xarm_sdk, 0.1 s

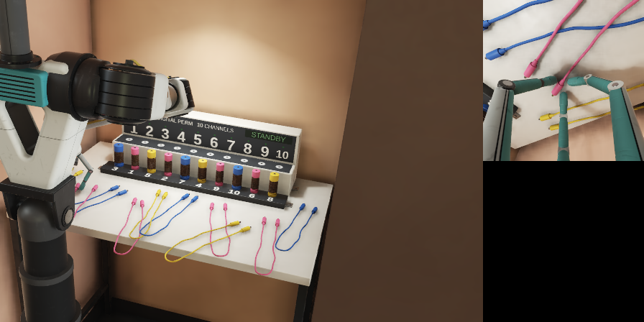R 462 199 12, 25 5 -97, -30 95 -3, 23, tips 0 -20 199, 13 7 197, -17 10 199. Base. Camera -886 -646 864, 88 19 -43, 25 -97 8
arm.set_servo_cartesian([462.0, 198.7, 12.1, -178.2, 14.7, -162.3])
arm.set_gripper_position(113)
arm.move_thumb(0.0, -20.0, 199.2)
arm.move_index(13.1, 7.4, 196.5)
arm.move_middle(-16.5, 9.7, 199.3)
base.move(0.0, 0.0, 0.0)

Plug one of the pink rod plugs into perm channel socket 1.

arm.set_servo_cartesian([463.3, 197.1, 1.0, -178.0, 14.7, -162.4])
arm.set_gripper_position(97)
arm.move_thumb(0.0, -16.0, 199.2)
arm.move_index(14.4, 8.9, 199.2)
arm.move_middle(-12.5, 7.7, 199.3)
base.move(-0.1, -0.1, 0.0)
